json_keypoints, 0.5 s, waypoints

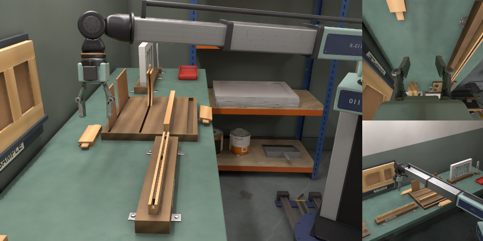R 772 -632 117, 16 11 -98, -54 84 1, 61. Base. Camera 1361 23 441, -78 -50 -38, -54 84 0
{"arm": {"points": [752.8, -644.9, 234.6, 793.7, -666.1, 116.6, 750.3, -597.8, 117.1]}, "base": [0.0, 0.0, 0.000]}

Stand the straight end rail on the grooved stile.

{"arm": {"points": [690.7, -761.2, 170.8, 752.1, -771.1, 60.0, 705.9, -701.0, 60.0]}}
